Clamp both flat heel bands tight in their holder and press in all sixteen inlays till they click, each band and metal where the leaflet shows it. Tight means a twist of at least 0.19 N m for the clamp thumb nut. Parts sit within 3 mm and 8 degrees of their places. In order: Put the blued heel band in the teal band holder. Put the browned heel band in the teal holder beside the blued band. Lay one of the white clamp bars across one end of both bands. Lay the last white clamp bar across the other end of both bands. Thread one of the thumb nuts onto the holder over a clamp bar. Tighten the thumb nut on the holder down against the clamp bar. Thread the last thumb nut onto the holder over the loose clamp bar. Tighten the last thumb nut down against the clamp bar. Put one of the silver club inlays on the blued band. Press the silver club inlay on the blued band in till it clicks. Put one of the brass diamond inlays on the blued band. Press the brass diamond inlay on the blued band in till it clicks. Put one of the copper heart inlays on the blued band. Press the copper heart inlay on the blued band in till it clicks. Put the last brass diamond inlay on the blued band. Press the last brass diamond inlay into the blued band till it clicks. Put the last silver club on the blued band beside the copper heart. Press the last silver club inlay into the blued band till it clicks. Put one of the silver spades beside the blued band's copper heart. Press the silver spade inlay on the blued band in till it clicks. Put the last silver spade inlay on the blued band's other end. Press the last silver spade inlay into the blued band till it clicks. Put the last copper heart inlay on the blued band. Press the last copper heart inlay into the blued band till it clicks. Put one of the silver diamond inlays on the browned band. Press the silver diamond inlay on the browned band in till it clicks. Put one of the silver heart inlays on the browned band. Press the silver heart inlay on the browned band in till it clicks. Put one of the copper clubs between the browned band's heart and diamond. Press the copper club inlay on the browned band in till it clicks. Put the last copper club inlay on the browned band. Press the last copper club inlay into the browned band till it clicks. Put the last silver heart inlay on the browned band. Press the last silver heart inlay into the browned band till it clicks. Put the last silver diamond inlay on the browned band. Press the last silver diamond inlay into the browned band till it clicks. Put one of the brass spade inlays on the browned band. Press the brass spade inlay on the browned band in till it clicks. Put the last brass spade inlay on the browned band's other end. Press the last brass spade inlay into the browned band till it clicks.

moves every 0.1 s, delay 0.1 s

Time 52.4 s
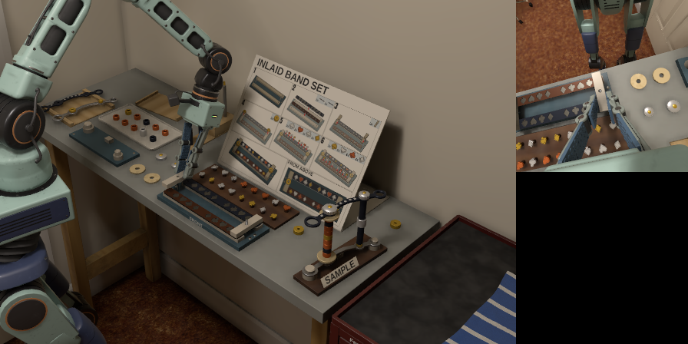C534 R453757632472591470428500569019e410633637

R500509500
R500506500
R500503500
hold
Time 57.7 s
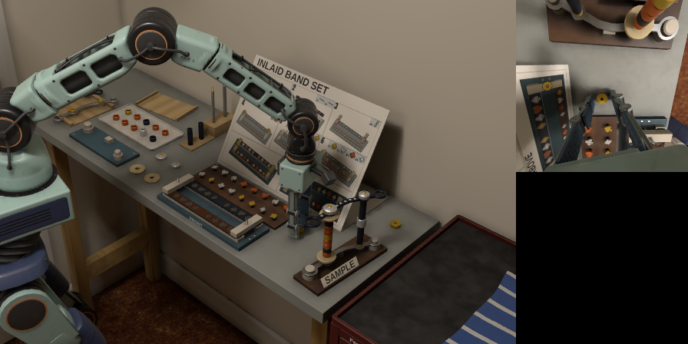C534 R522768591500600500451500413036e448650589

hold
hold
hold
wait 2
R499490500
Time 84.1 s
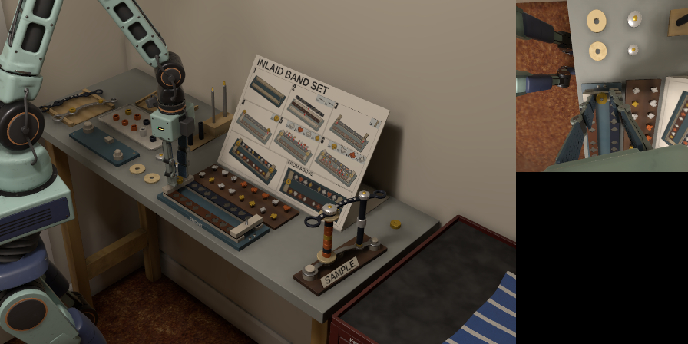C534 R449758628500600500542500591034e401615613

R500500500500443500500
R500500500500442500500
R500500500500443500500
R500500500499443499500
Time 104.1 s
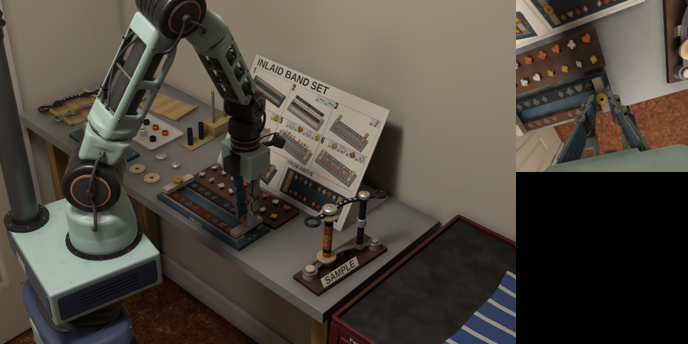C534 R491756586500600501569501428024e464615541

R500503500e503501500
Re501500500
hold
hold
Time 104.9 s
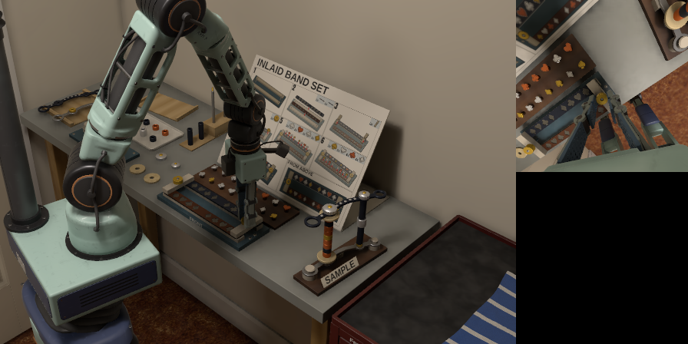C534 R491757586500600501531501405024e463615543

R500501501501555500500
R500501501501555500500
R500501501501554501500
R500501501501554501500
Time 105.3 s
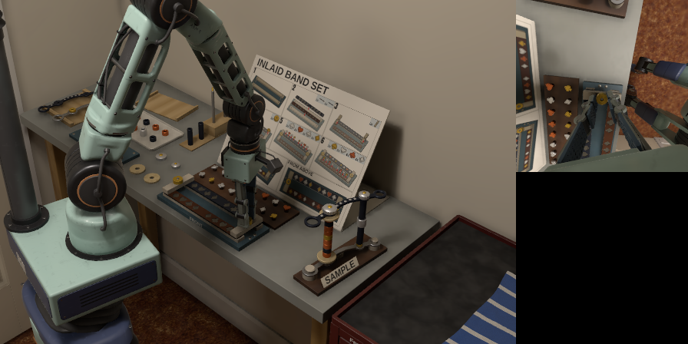C534 R491758586500600501452501412024e459614549

R500501501501554500500
R500500501500554500500
R500500501500554501500
R500500501501555501500
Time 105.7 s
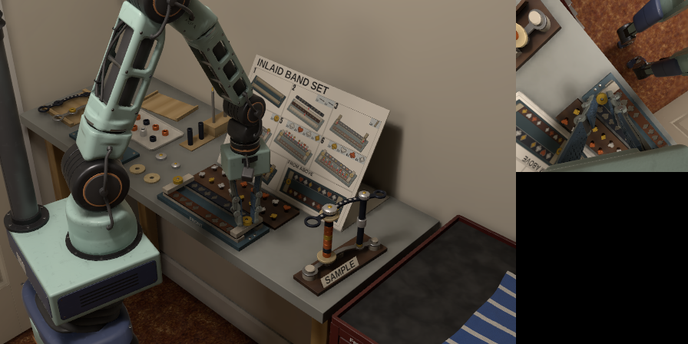C534 R492758586500600501403500476024e456613553

R500500501501554501500
R499500501501554501500
R499500501500553501500
R499500501500554501500
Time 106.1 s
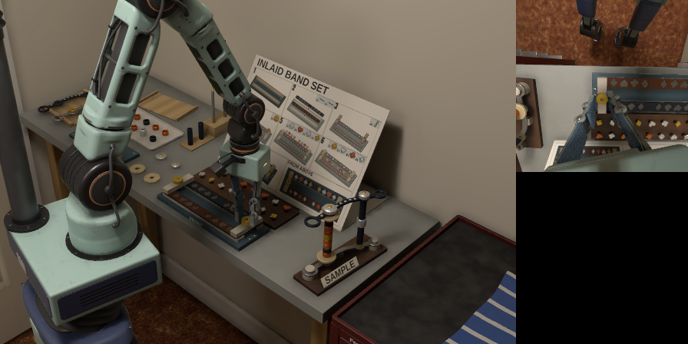C534 R492758586501600501416500555024e453613557

R499500501501555501500
R499500501501554501500
R499500501501553501500
R499500502501554501500
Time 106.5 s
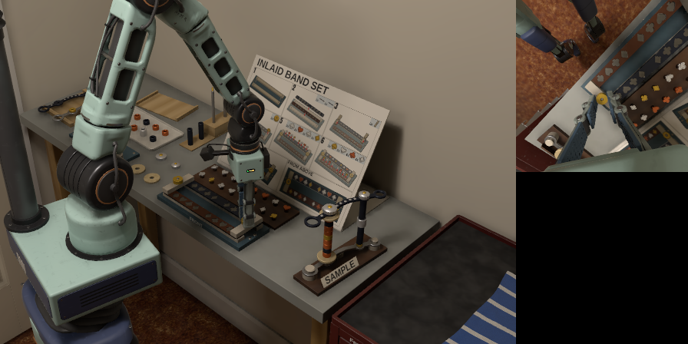C534 R492758586500600500484500599024e450613561

R499500502501555501500
R499500502502554501500
R499500502501554500500
R499500502501553500500e490502513
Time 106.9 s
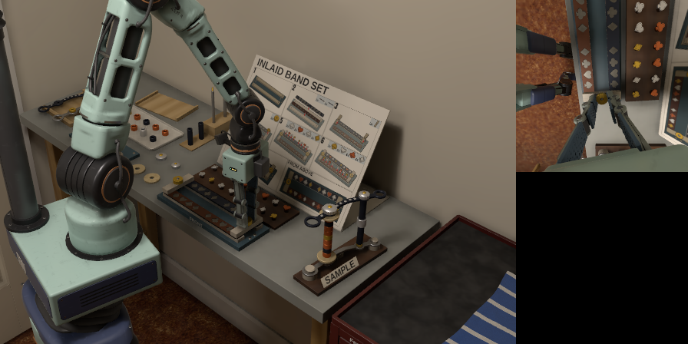C534 R492758586500600500562500579024e448614565

R499500502501554500500
R499500502501554501500
R499500502501554501500
R499500502501554501500
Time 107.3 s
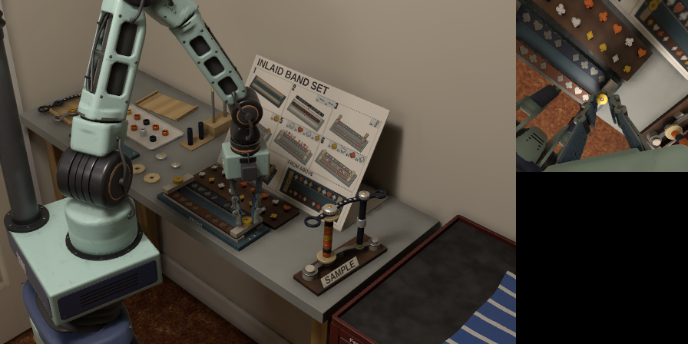C534 R492758586500600501600500508024e444615571

R499500502500554501500
R499500502500554501500
R499500502501554501500
R499500502501550501500
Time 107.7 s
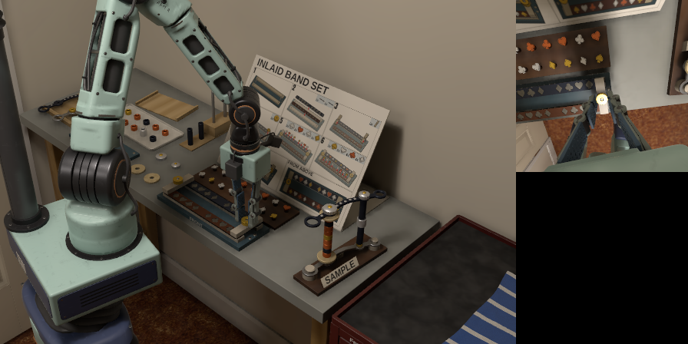C534 R492758586501600500573500432024e439617577

R499500502501530501500
R499500502501511501500
hold
hold
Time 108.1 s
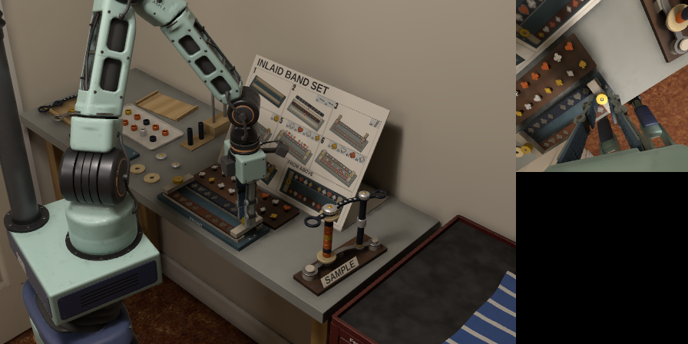C534 R492758586501600500543500410024e436619581

R500500501
R500500500501499501510
R500500500500499500509
R500500499
hold
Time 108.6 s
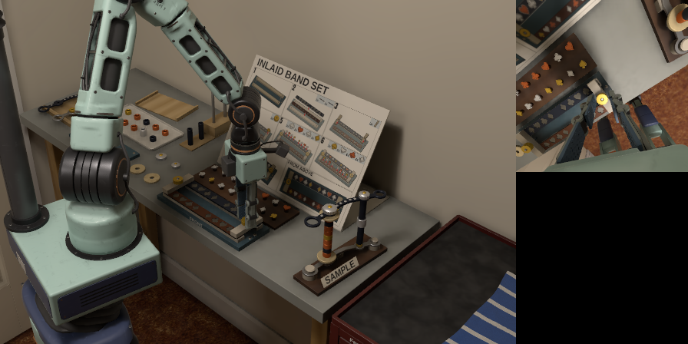C534 R492758586500600501543500410034e437619581

R500500500501496501500
R500500500500476500500
R500500500500454499500
R500500500500444500500
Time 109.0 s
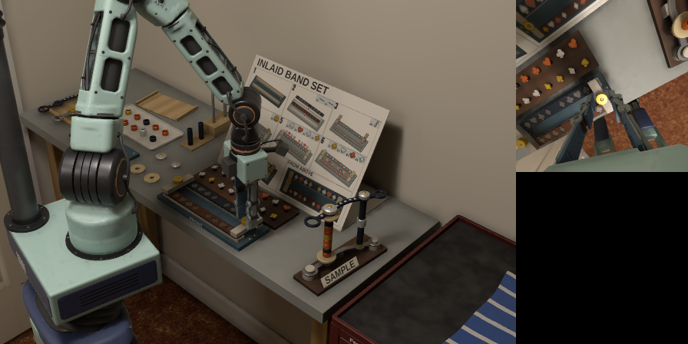C534 R492758586500600501557500418033e438618580

R501500500500442500500
R501500500500442499500
R500500500500443499500
R499499500500443499500
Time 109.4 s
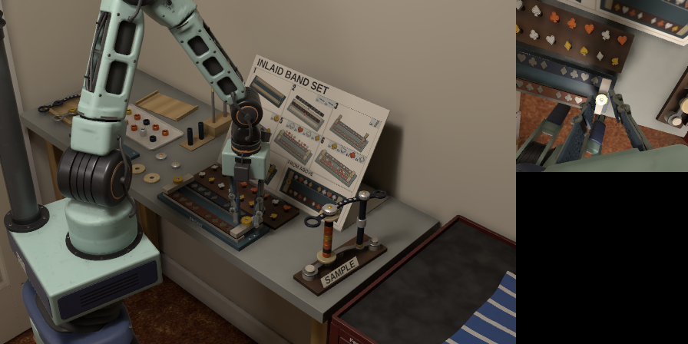C534 R492758585500600501600500491033e443616572

R500500500500444499500
R500500500500444500500
R500500500500443500500
R500500500500443499500
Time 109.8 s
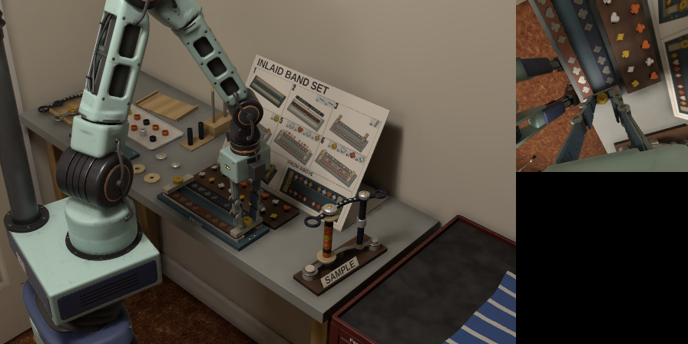C534 R492758586500600501571499571033e447614566

R500500500500443499500
R500500500499442499500
R500500500499443500500
R500500500500443500500
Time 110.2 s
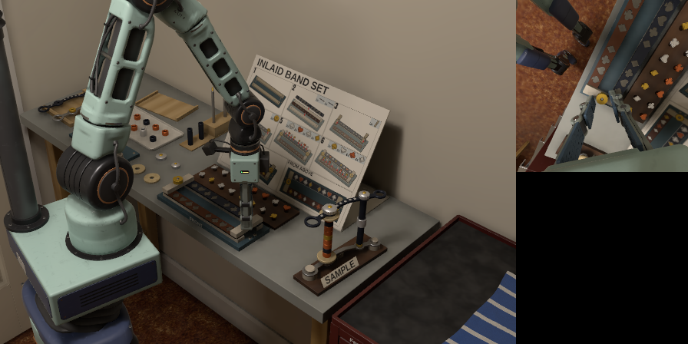C534 R492758586501600501491499600033e450614562

R500500500500444500500
R500500500500442499500
R500500501500443499500
R500500500499443499500
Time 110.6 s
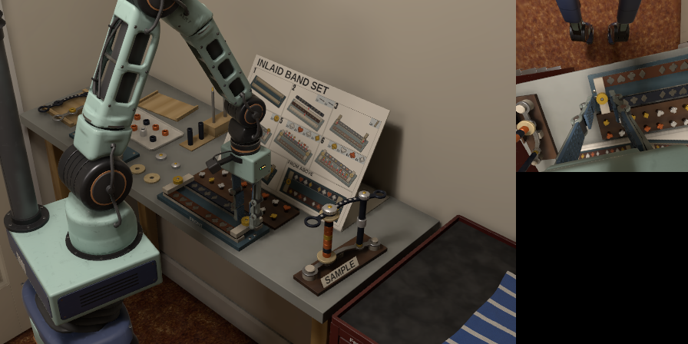C534 R492758586500600501418499557033e453613557

R500500500499444500500
R499501500500442500500
R500501500500442500500
R500500500500443499500
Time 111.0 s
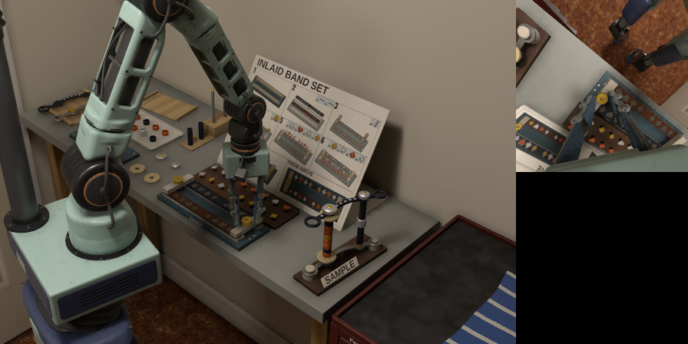C534 R492758586500600501404500472033e457614553

R500500500500442499500
R500500500499443499500
R500500500499443500500
R500500500500444500500
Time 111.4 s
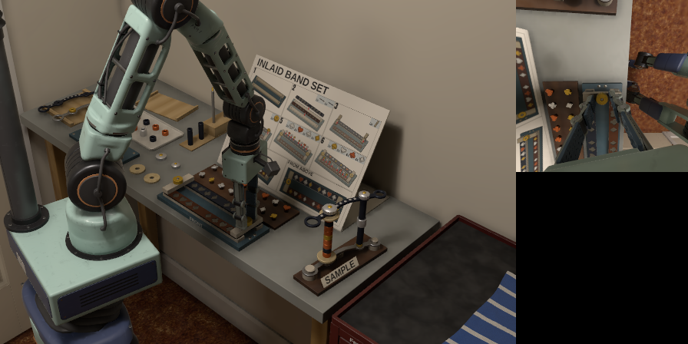C534 R492758586500600501461501408033e460614548

R500501500500443500500
R499500500500443500500
R500500500500448500500e507503490
R500500500500467499500
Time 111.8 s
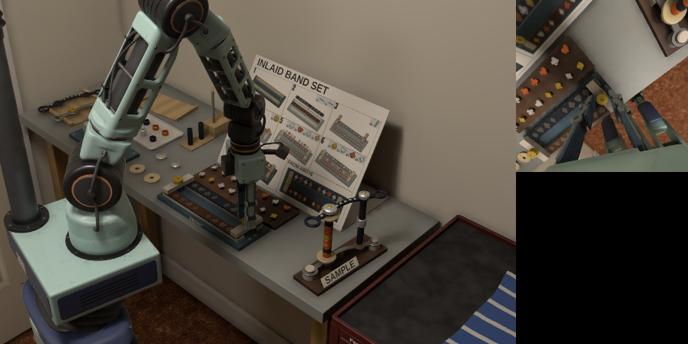C534 R491758586500600501545501411033e464616543

hold
R500500500500499500500
hold
hold
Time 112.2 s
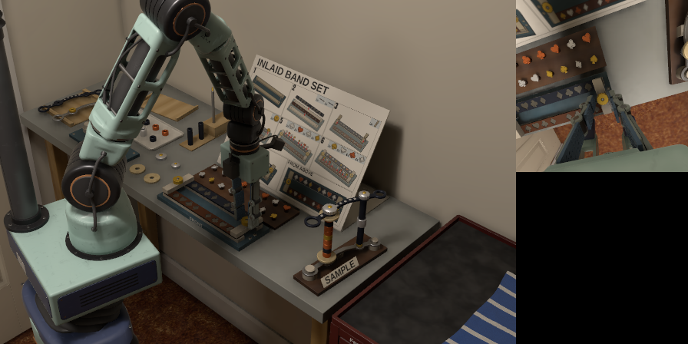C534 R491758586500600501569500428033e465616541

R500500500500500500482
hold
hold
hold
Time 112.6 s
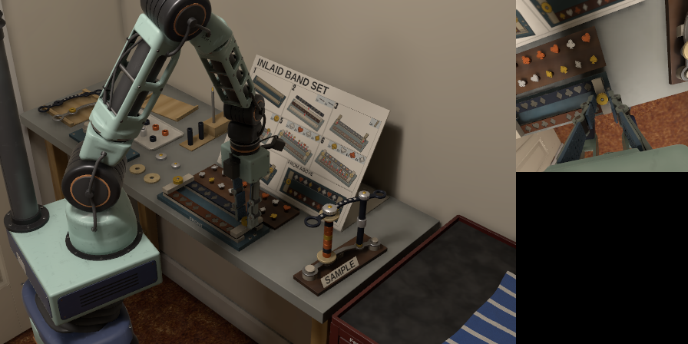C534 R492758586500600501569500428024e465616541

hold
hold
R500500500500504500500
R500500500500523500500
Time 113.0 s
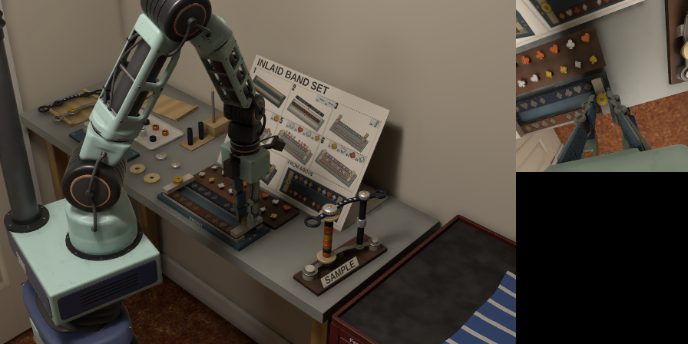C534 R492758586500600501569500428024e465616541

R500500500500543500500
R500500500501552500500
R500500500501554501500
R500500500500554501500
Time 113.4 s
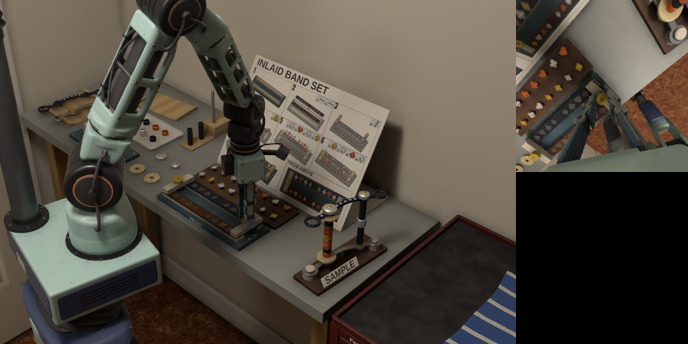C534 R492758586500600501521501402024e462615545

R500499501500553501500
R500499501500554500500
R500499501500554500500
R500499500501553500500
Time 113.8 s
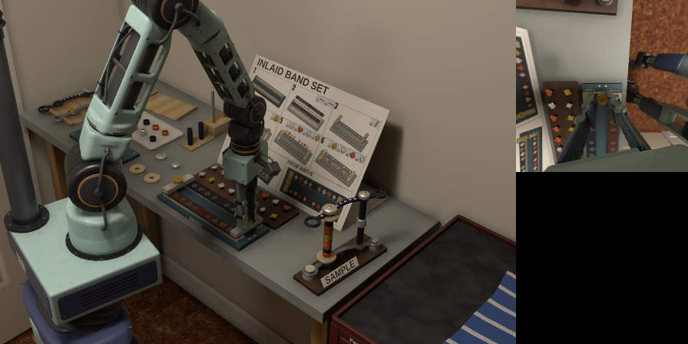C534 R492758586500600501442500418023e459614550

R500499500501554500500
R500499501500554501500
R500499501500554501500
R500499500501553500500
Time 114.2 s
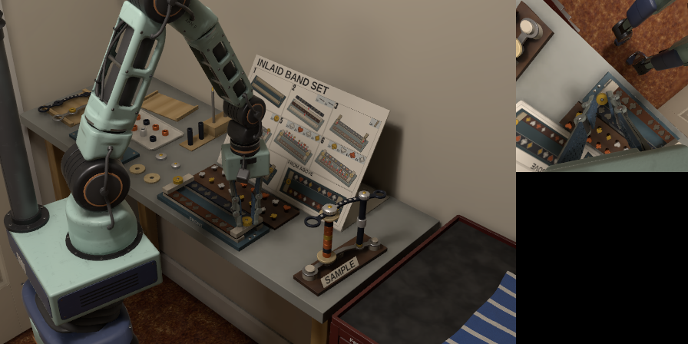C534 R492758586500600501401500487023e456614554

R500499500501553500500
R500499500500554501500
R500499500500554501500
R500499500500554501500
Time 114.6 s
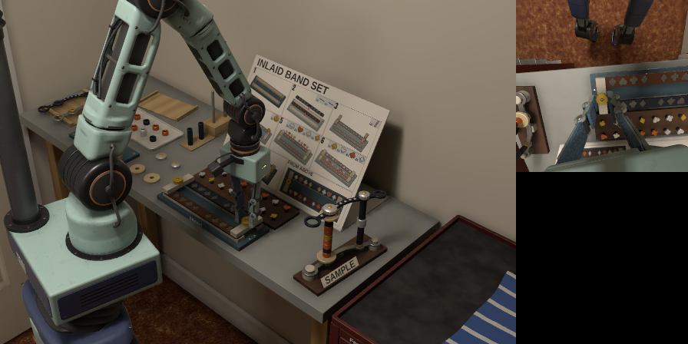C534 R492758586500600501423500564023e453614558

R500499500501553501500
R500499500501554500500
R500499500500554500500
R500499500500554501500
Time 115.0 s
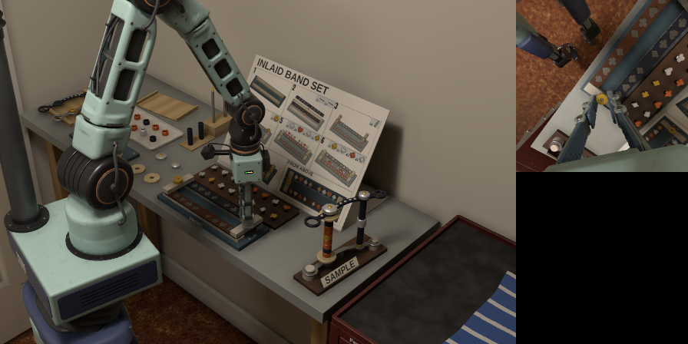C534 R492758586500600501494499600023e450614562

R500499500501553501500
R500499500501554500500e490502512
R500499500500554500500
R500499500500554500500
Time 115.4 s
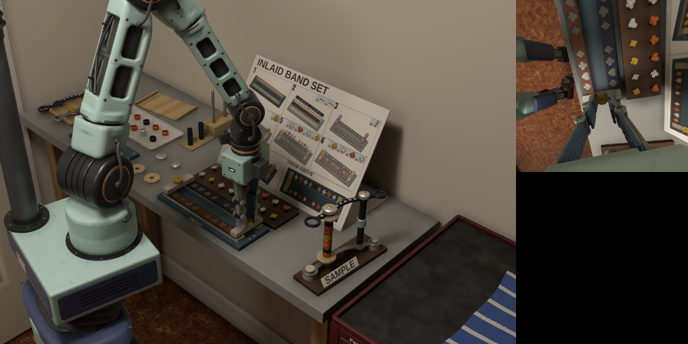C534 R492758586500600501569499572023e447614567

R500499500500554501500
R500499500500553501500
R500499500500554501500
R500499500500553500500
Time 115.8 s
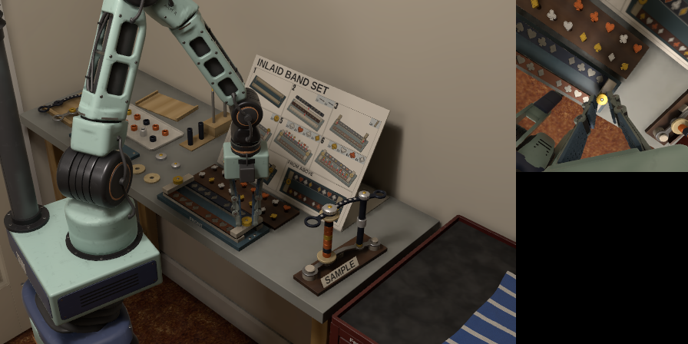C534 R492758586500600501600500497023e443616572

R500499500500553501500
R500499500500554501500
R500499500500550501500
R500499500500530500500
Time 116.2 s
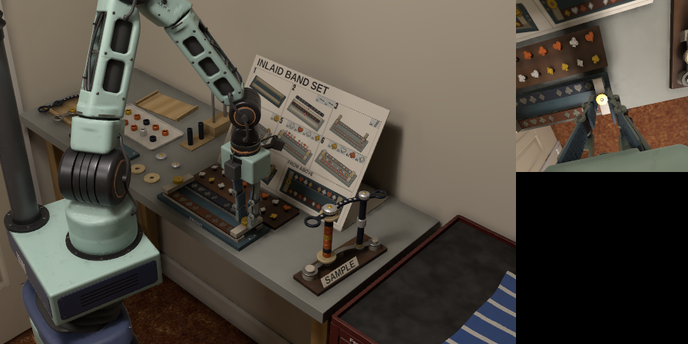C534 R492758586500600501566501425023e439618579

R500499500500510500500
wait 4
R500498500
hold
hold
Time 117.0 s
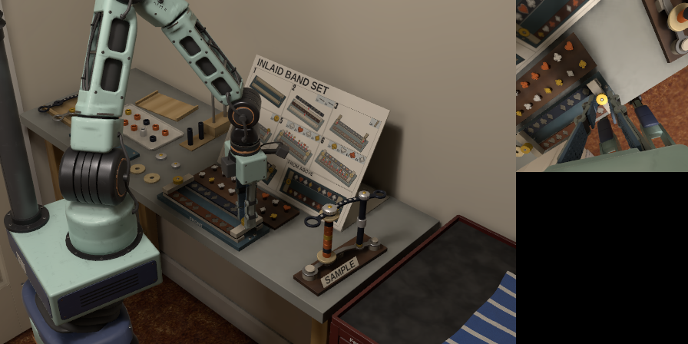C534 R492758586500600501543501410023e437619581

R500498500500500500510
hold
hold
hold
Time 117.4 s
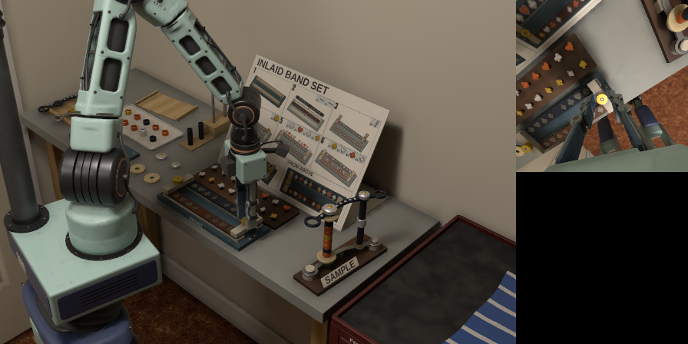C534 R492758586500600501543501410034e437619581

R500500499500487500500
R500500499500464500500
R500500500500448500500
R500500501500443499500
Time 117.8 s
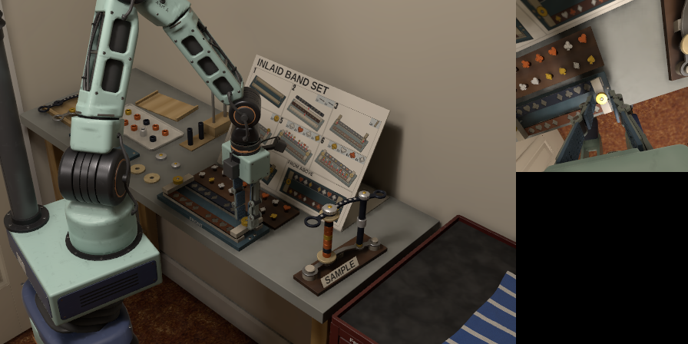C534 R492758585500600501572501431034e439618578

R500500500500442499500
R500500500500444499500
R500500500500443499500
R500500500500443499500
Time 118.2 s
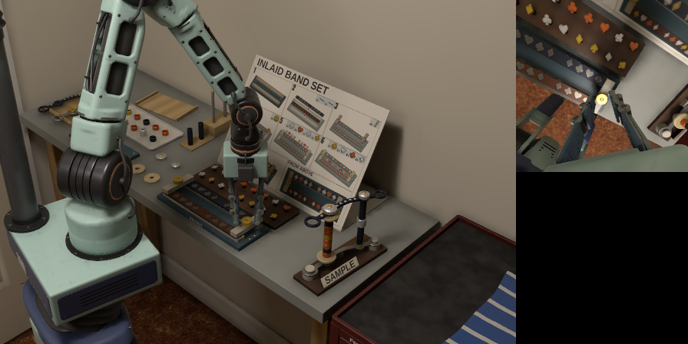C534 R492758586500600501599500512034e443616572

R500500500500443499500
R500500500499443500500
R500500500499443500500
R500500500500443499500
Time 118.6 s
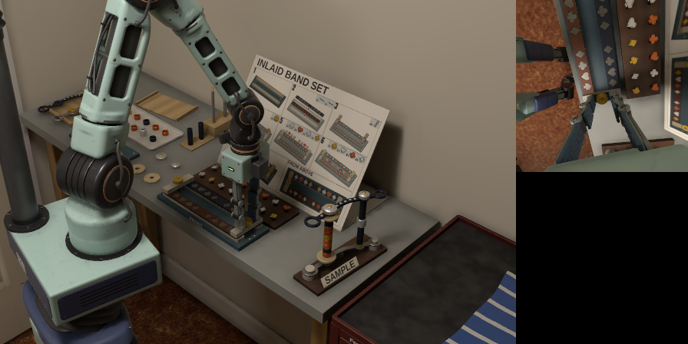C534 R492758586500600500554500584034e447614566

R500500500500443499500
R500499500500443500500
R500500500500443500500
R500500500500442500500
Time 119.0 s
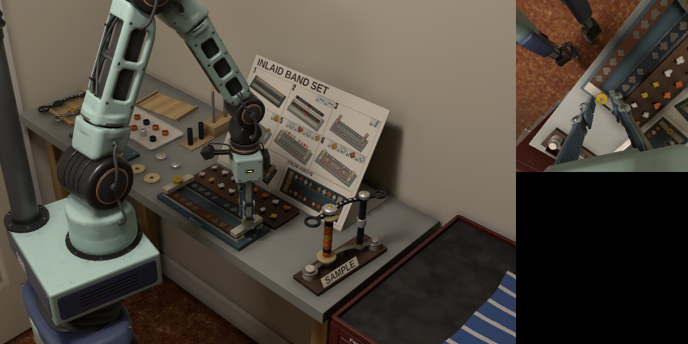C534 R492758586500600501470499595034e450614561

R500500500500443499500
R500500500500443499500
R499500500499443499500
R500500500499443499500
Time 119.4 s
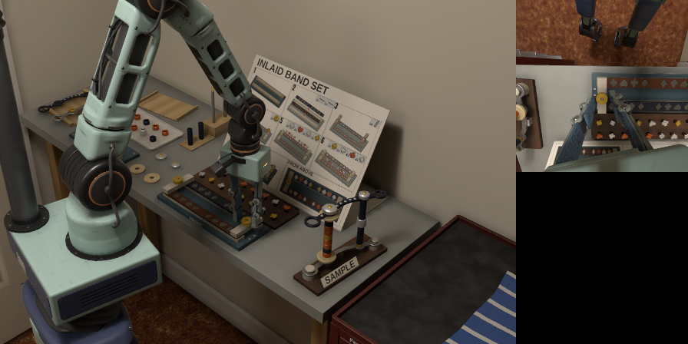C534 R492758586500600501407500537034e453613556

R500501500499443500500
R500501500500442500500
R500500500500442500500
R500500500500443499500
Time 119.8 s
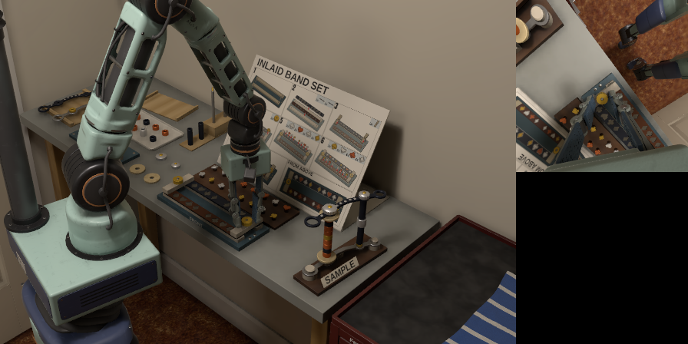C534 R492758586500600501412500452034e457614552

R500500501500444499500
R500500500499443500500
R500500500499443500500
R500500500500443499500
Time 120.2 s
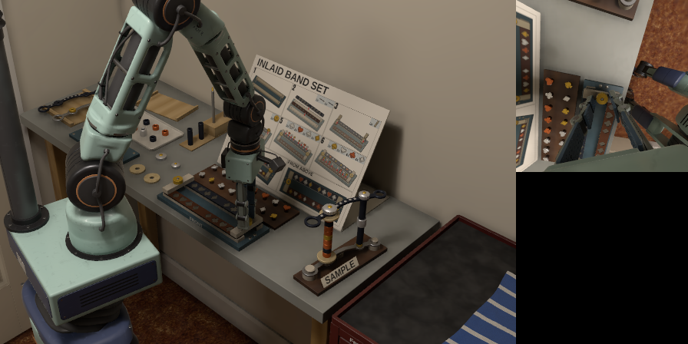C534 R492758586500600500481500402034e460614548

R499500500500443499500
R499501500500443500500
R500501500500456500500
R501500500500480500500
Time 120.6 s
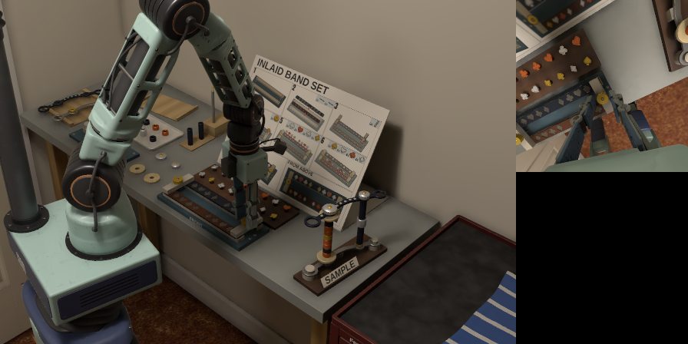C534 R491758586500600501561501421034e465616542

hold
hold
hold
hold
hold
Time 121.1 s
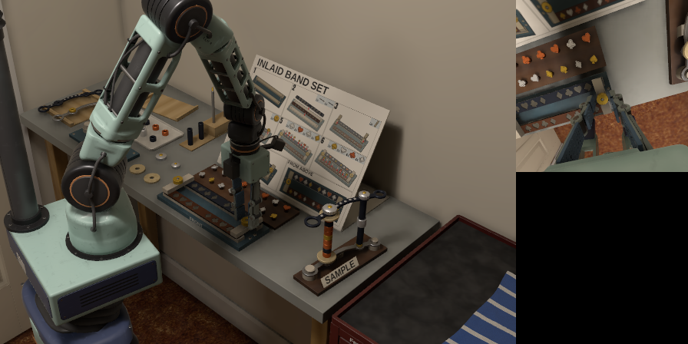C534 R491758586500600501569501428034e466616541

R500501500
hold
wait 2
R500500500500500500481
hold
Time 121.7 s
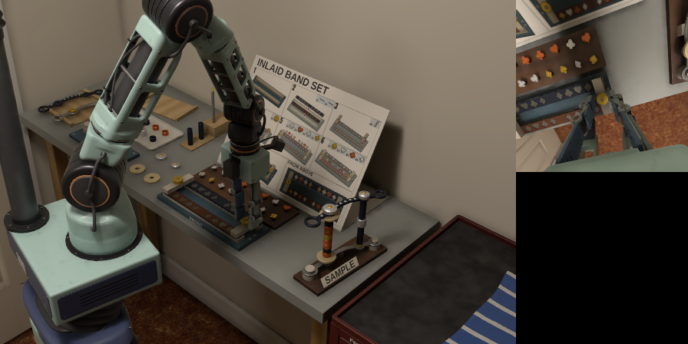C534 R491758586500600501569501427033e466616541

hold
hold
hold
hold
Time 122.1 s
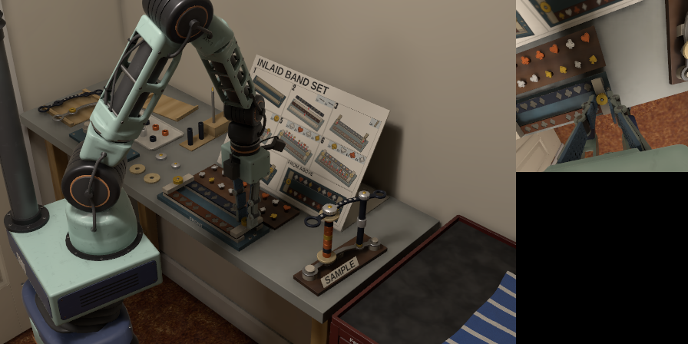C534 R492758586500600501569501427024e466616541

R499500501500512500500
R499500501500534500500
R499500500501549500500
R499500500501554501500
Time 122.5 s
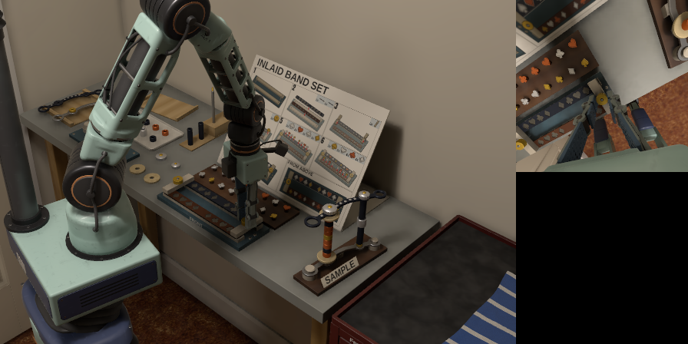C534 R492758586500600501541501409024e465616543

R500500501501555501500
R499500501500554501500
R499499501500554500500e489497514
R500499501501554500500
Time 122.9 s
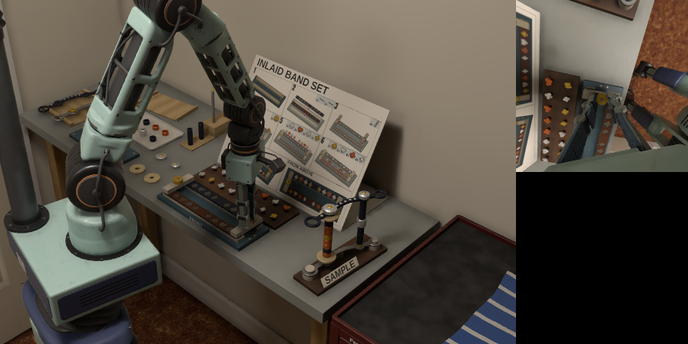C534 R492758586500600501461501408024e461615548

R500499501501555501500
R500499501501554501500
R500499501500554500500
R500499501500553500500
